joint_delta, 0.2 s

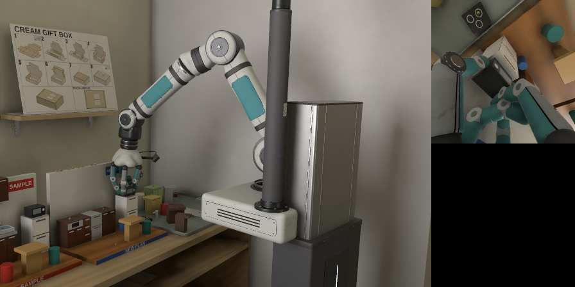R joints -20 23 108 0 43 -78, 560 185 148, 10 3 -99, -15 99 2, 35, tips 0 -46 148, -14 4 121, 8 13 148, -9 13 149, 20 7 92. Torso joints 636. Base. Camera -687 1110 534, 66 -74 -14, -74 -67 3

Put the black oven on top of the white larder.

R500500500500500500485t500506501i498501498m501492496r498495497l500500501 B500500500
